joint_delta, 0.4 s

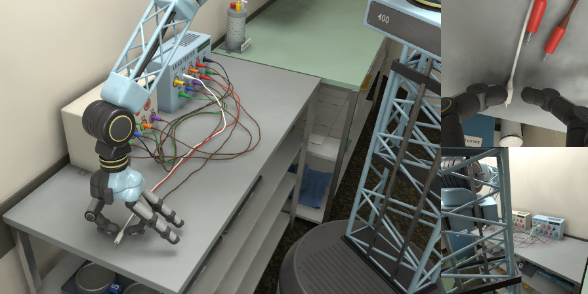R joints 30 86 41 68 -51 43 -128, 856 -68 13, 3 15 -99, -83 56 6, 17, tips 0 -21 158, 30 125 157, 0 19 160, -30 125 157. Torso joints 756. Base. Camera 1048 683 790, -42 -71 -57, -87 48 4

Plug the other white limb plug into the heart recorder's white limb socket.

R498505497496499496500499t500500500i500500500m500500500r500501500 B500500500
